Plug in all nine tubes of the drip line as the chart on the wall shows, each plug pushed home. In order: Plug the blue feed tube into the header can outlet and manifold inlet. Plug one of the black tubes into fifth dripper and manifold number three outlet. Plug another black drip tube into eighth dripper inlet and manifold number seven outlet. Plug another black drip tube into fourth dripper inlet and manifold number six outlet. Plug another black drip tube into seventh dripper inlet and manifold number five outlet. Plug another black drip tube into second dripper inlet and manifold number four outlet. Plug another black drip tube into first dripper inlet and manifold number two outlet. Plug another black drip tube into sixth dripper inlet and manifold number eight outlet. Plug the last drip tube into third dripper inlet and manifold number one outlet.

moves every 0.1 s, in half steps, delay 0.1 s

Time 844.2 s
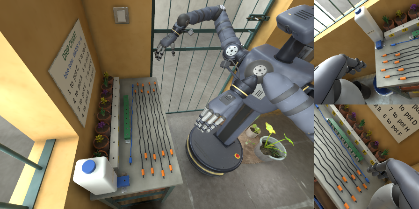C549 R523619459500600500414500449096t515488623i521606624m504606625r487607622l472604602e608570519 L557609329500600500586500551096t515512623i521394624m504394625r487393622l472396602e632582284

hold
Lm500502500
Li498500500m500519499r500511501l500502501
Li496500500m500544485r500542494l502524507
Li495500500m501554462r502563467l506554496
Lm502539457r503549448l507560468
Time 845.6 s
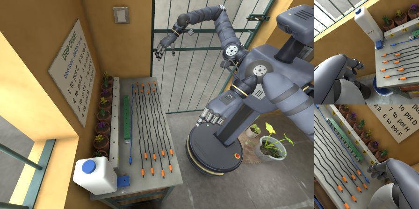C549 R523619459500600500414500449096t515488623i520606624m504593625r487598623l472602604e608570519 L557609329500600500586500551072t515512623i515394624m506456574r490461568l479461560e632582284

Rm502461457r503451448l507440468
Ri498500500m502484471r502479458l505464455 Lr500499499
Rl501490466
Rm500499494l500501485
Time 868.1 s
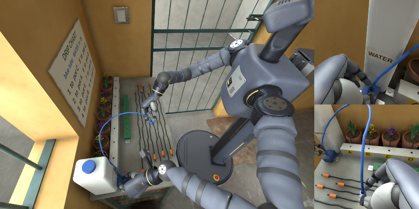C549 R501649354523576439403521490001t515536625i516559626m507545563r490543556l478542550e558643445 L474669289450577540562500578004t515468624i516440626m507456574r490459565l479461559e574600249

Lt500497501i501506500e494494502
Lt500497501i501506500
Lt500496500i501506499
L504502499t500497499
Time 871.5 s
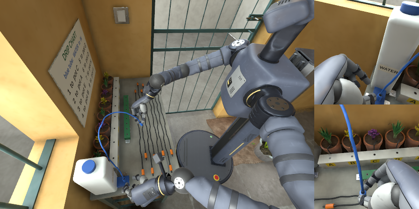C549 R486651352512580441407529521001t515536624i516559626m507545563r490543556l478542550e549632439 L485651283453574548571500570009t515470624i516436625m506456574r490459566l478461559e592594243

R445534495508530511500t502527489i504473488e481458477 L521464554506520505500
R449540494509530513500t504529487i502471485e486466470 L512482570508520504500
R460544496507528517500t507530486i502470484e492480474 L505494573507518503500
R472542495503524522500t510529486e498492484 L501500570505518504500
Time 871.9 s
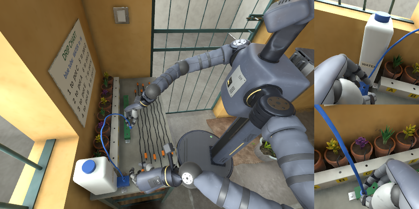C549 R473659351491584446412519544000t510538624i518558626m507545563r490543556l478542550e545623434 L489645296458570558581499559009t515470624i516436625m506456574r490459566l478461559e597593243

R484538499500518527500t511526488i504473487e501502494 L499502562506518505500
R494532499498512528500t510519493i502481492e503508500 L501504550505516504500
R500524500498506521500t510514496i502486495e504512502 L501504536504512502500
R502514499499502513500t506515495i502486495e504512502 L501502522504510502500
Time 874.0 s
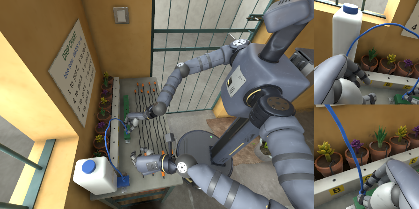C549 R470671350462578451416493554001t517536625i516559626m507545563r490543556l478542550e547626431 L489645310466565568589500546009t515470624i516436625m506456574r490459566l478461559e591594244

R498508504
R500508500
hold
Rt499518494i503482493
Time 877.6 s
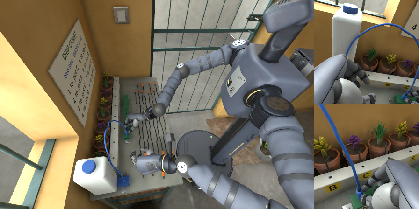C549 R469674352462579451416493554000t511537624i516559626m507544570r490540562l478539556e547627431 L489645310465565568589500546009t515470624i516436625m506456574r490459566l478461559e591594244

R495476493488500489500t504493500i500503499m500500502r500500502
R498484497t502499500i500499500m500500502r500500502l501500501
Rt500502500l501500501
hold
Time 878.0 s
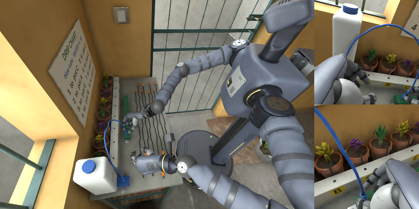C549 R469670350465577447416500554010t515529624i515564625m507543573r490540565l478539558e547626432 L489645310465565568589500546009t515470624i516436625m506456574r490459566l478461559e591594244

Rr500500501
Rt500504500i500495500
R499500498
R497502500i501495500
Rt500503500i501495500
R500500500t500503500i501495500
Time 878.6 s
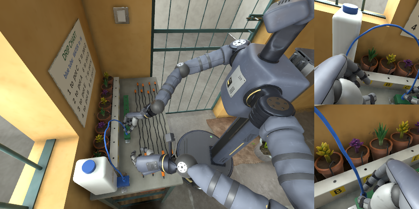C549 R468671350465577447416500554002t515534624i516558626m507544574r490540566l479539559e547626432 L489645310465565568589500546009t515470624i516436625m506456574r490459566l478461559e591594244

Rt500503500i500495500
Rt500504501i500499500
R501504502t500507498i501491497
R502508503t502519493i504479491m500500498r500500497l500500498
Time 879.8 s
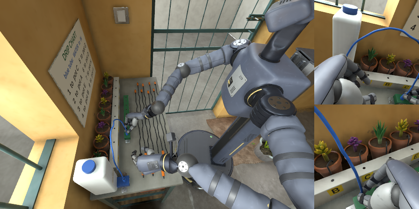C549 R469673351464576446416498554000t517537624i517553626m507544567r490540560l479540554e547627432 L490644310465565568589500546009t515470624i516436625m506456574r490459566l478461559e591594244

R502520499i506468483m500500497r500501498l500501498
R500504497
R500496497t502530486m500501498r500501498
R502492496
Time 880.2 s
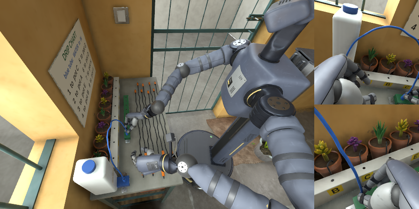C549 R468672351465577446416499554000t517537624i517553626m507544563r490541557l478541552e547627432 L489645310465565568589500546009t515470624i516436625m506456574r490459566l478461559e591594244

Rt502530486r500501499l500501499
Rt501524490i505475488r499501499
Rt502526489i506472487
R502494499t503529487i506469484
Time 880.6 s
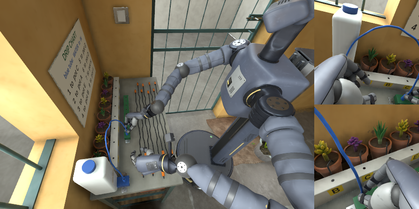C549 R469672351465577447416500554000t516538624i516553626m507545563r490542556l478542551e547626432 L489645310465565568589500546009t515470624i516436625m506456574r490459566l478461559e591594244

Rt504530486i507467483
Rt504531486
hold
hold
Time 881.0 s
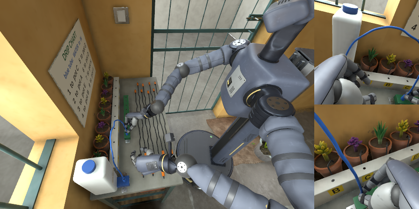C549 R469672351465577447416500554000t515538624i516553626m507545563r489543556l478542551e547626432 L489645310465565568589500546009t515470624i516436625m506456574r490459566l478461559e591594244

R502496499
hold
hold
hold
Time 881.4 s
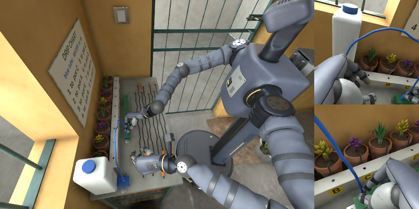C549 R469672351465577447416500554000t515538624i516553626m507545563r489543556l478542551e547626432 L489645310465565568589500546009t515470624i516436625m506456574r490459566l478461559e591594244

R500500500e497494500
R500504500t503522490i505476489m500500503r500499502l500499501
Rt501505497i501495497m500499506r501498507l501498505
R501500502t500494500i499508499m499501508r501498506l500499505
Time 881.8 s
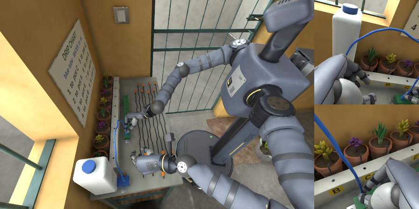C549 R468672351465577447416500554000t515538624i516553626m507545563r489542556l478542551e547626432 L489645310465565568589500546009t515470624i516436625m506456574r490459566l478461559e591594244

R506484508t500492500i499510499m500499508l501499507 L500502497490502497500
R513466518t500492500i499510499r500500502l501499504 L504502495481502494500
R519450531t500496500i499505500m500499503r500500502l501499503 L507504493475504493500
R522438538502500499500r500500502e490474551 L509510491471504491500
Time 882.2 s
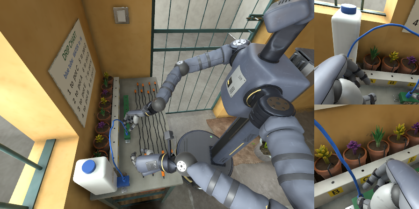C549 R470667353465577447416500554008t515530624i515564625m507543574r490540563l479539559e546625435 L490646309468572562590501545009t515470624i516436625m506456574r490459566l478461559e590594244

R524434544509496496500i500499501r500500502e488462552 L506514491470504489500
R521436547518492495500t500501500r500500502e487452548 L504518492469504490500
R516442554527490493500i500499500e488446542 L502520496469504490500
R514450561531490492500e492444540 L502520499469504490500
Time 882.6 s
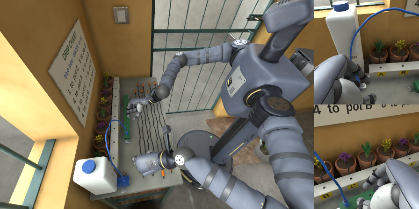C549 R475653363469583453414497551008t515530624i515564626m506543574r490540565l479539560e544617446 L491650306476586544591504541009t515470624i516436625m506456574r490459566l478461559e588594244

R508460567533488491500e495448538 L502520499469504490500
R502470572534488493500e500454542 L502522499470504489500
R497482576534488493500e502460538 L500522500470504489500
R495492577533488491500e505462538 L501524502469504490500
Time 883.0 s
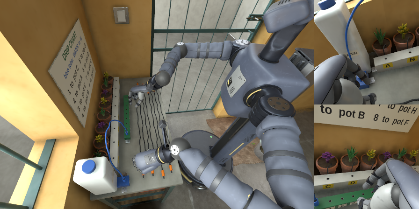C549 R477645379477593473410490542008t515530624i515563625m506543574r491540566l479539560e543606455 L492655305484596524593506537009t515470624i516436625m506456574r490459566l478461559e580595246

R492498579533488491500 L501524502469504490500
R489502579533488491500 L500524503469504490500
R491504577533488491500 L500524503470504489500
R491504577534490493500 L500524503470504489500
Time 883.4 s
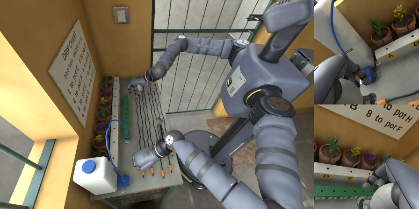C549 R476645397484599496406486530008t515530624i515563625m506543574r491540566l479539560e544599463 L492660305492600501594507532009t515470624i516436625m506456574r490459566l478461559e571596250

R490506576534490493500 L500524503469504490500e452504526
R490510576534488493500 L501526502469504490500e452502529
R490518576534488493500 L501524504470504492500
R491530570533488491500e507488517 L501524504469504490500
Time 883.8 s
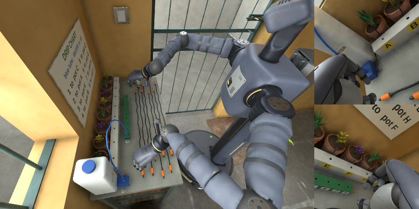C549 R474647415489597520403485518008t515530624i515563625m506543574r491540566l479539560e546595469 L493666304499598478596507528009t515470624i516436625m506456574r490459566l478461559e561597255

R492542565533488491500 L500526503470504489500
R493552556534488493500 L500528503470504489500
R494564543533488494500 L500526503469504490500e458506537
R495572535533488494500 L500526503469504490500e457506543
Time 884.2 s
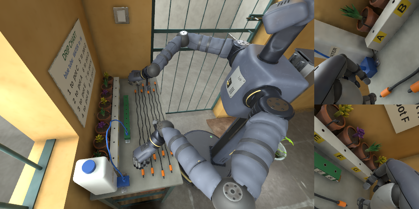C549 R472657429492590543401488505008t515530624i515563625m506543574r491540566l479539560e547595471 L493671304506590456597505523009t515470624i516436625m506456574r490459566l478461559e552600263

R498574526534488493500 L500526503470504489500
R498572518533488491500 L501526504470504489500
R498560511531488492500 L500520503470504492500
R500546507533490494500 L500516503471504491500
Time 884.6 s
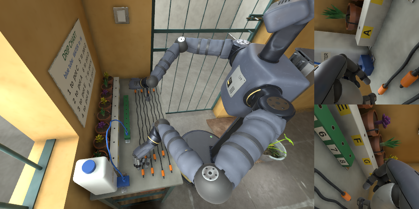C549 R471672436492577564400495494008t515530624i515563625m506543574r491540566l479539560e546602466 L493676304510577437598502519009t515470624i516436625m506456574r490459566l478461559e543602272

R501532504528492495500 L501512502474504491500
R501520502519492496500 L501508502481504494500
R501508502510496497500 L501504502490502497500
hold
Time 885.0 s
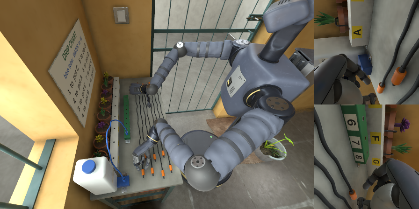C549 R471678437490564576401500487008t515530624i515563625m506543574r491540566l479539560e544606459 L493678304512564424599500516009t515470624i516436625m506456574r490459566l478461559e538605279

R500500500500500500500
hold
R501502502500498500500
R500512510500490500500 L500504500
R500522517500484500500 L500508500
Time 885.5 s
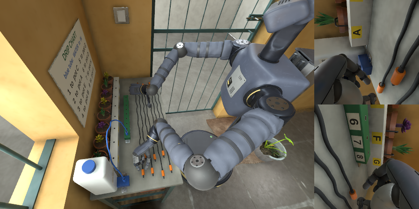C549 R471678437490564577401500487008t515530624i515563625m506543574r491540566l479539560e544607459 L493678304513564424599500516009t515470624i516436625m506456574r490459566l478461559e538606280

R500522514500488500500 L501510502
R496516505 L501510502
R490508497 L500510500
R489504495 L499510498
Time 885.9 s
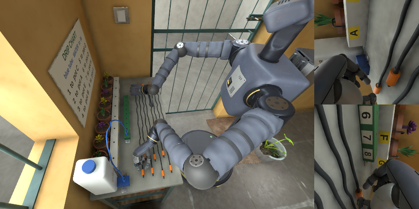C549 R471683440484563576402500479008t515530624i515563625m506543574r491540566l479539560e545608462 L493680304512564424599500516009t515470624i516436625m506456574r490459566l478461559e538607280

R493506497e503514498 L500516500
R500510500e505518504 L501520502
R502508503 L501516502
R498504501 L500510500
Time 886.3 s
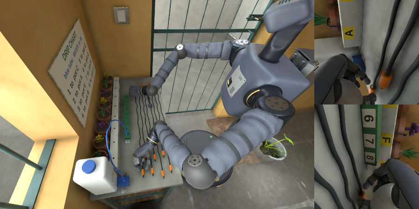C549 R469684439484564576402500479008t515530624i515563625m506543574r491540566l479539560e546611461 L493684304513564424599500516009t515470624i516436625m506456574r490459566l478461559e537609281

hold
hold
Rt500503500i500497500 Lt500496500i500504500
Rt500504500i500496500 Li500505500
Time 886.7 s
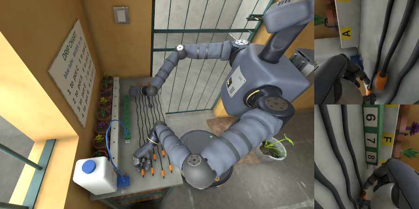C549 R469685439484563576402500479008t515530624i515563625m506543574r491540566l479539560e546611461 L493685304512564424599500516009t515470624i516436625m506456574r490459566l478461559e537609282

Ri500495500 Lt500495500i500505500
Rt500504500i501494500 Lt501496500i501507500
Rt500504500i501493499 Lt500496500i501507499
Rt501504499i501493498 Lt500496499i501508498
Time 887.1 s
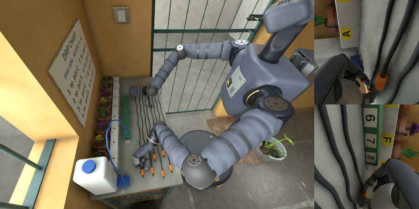C549 R469685439484563576402500479003t515534624i515561626m506543574r491540566l479539560e546611461 L493685304512564424599500516003t515466624i515439626m506456574r490459566l478461559e537609282

Rt502515495i503482493m500500497r500500498l500501498 Lt502484494i503518493m500500497r500500498l501500498
Rt503525489i505473487r500500497l500500497 Lt503474489i505528487r500500497
Rt504528487i506471485m500500497l501500497 Lt504471486i506531484m500500497r500500497l501500497
Rt504529487i506470485m500500497r500500497l501500497 Lt504471487m500500497r500500497
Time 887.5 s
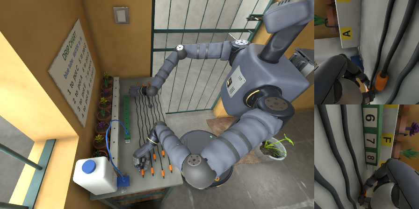C549 R469685439484563576402500479000t515536624i516558626m506544572r491540564l479539558e546611461 L493685304512564424599501516000t515464624i516441626m507456572r490459564l479461558e537609282

Rm500500497r500500497 Li506531484m500500497r500500497l500500498
Rm500500497l500500498 Lm500500497r500500497l500500498
Rm500500497r499500497l500500498 Lm500500497r500500497l500500498
R503502500497500500500 L500500500e498492501
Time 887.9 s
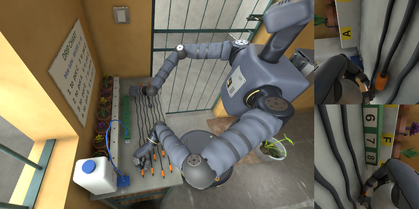C549 R469685439484563576402500479000t515536624i516558625m506544569r491540561l479539555e546611461 L493685304512564424599501516000t515463624i516441626m507456569r490459561l479460555e537609282

R503492500492500499500m500500497r500501497l500501498 L500490500510500500500m500500497r500499497l500499498
R503480500483502497500 L502478499520498503500t504474489i506528487m500500497l500499498
R508466504475504496500t503522491i504477490m500500497r500501498l500501498 L512468499528496505500t503482493i504520492m500500497l500499498
R519460506468506496500t502513496i503485495m500500497r499501499 L520464501533496506500t502487496i503515495m500499497r499499498
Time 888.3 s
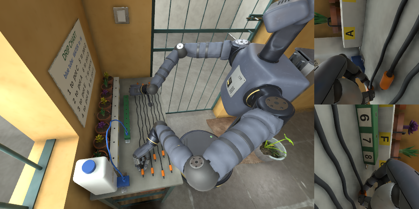C549 R469683439485568571402500479000t515536624i516558625m507544565r490541557l479540552e546610464 L493683304512569429599500517000t515464624i516442626m507456565r490459557l479460552e539607278

R527464508467508494500i502486495m500501498l500501499 L526464502535496507500l500499499
R530468508467508494500t502514495i501484494r500502499 L528468502533496506500i500516494r500499499
R530474508467508494500t502514495i501485494 L531472502533494506500t502486495r500499500
R533476509468508496500t502515495i501484494 L534474503535494507500
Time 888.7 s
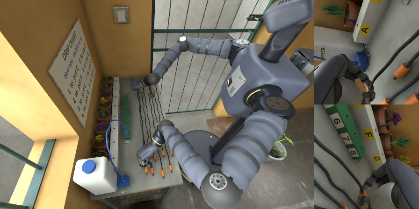C549 R475676440491584553401499485001t515535624i517558626m507545563r490542556l478541551e551605476 L498676305510585449598500520001t515465624i517441626m507455562r490458556l478458551e548602266

R536476509466508497500t502514496i502486495 L537476503536494509500
R539474510466508497500e538486554 L537476503536494509500
R540474508466510500500t502514495 L538476505535494507500e560480460
R540474508466512504500 L536474506535494507500e564480462
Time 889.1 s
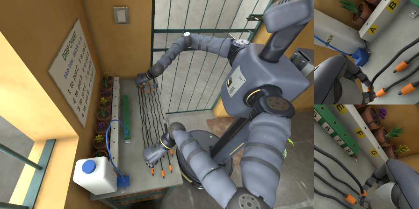C549 R483671441496595531400498491001t515535624i516558626m507545562r490543556l478542551e559602489 L505671307506596474597501524001t515465624i516442626m507455562r490457556l478458551e561600256

R539474507466512504500 L535472507535494507500
R534472503468512503500 L533472509535496507500
R526468499467512501500 L528470512535496507500
R520466493467510501500 L525468514536498506500
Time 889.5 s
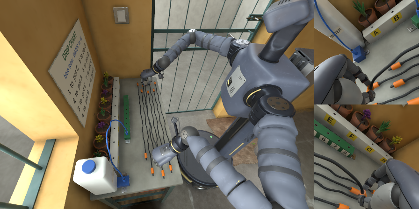C549 R491665441494600506400494501001t515535624i516558626m507545563r490543556l478542551e569602499 L513665310501600500596499528001t515465624i516442626m507455562r490457556l478458551e576596248

R512466486467510501500 L517466520535500505500
R506464481467508499500 L509464523535502505500
R495462472468508496500 L499460530537502503500
R485458462468508496500 L491456536536502502500
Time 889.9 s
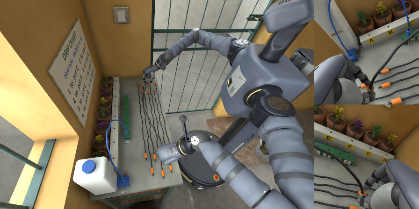C549 R494658438493599484401494509001t515535624i516558626m507545563r490543556l478542551e576602504 L517658314497597523596496528001t515465624i516442626m507455562r490457556l478458551e589594244

R477456453468508496500 L482458540536504502500
R470458448468508496500e476496483 L472460544537504503500
R465466447468510496500e468496476 L471466545537502503500
R460474447469512495500e465504471 L468474542536502502500
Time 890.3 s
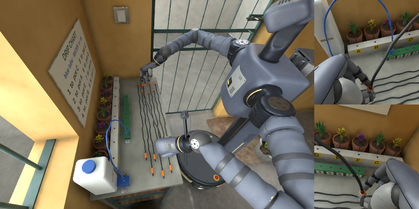C549 R489648426494591458401502516001t515535624i516558626m507545563r490543556l478542551e572601502 L513648325496585552597491524001t515465624i516442626m507455562r490457556l478458551e590593244

R455480444475514493500 L465480544530502501500
R446482440482514495500 L459482546520502501500
R430488442492518499500 L454488542512500499500
R420498446500522503500 L448496534
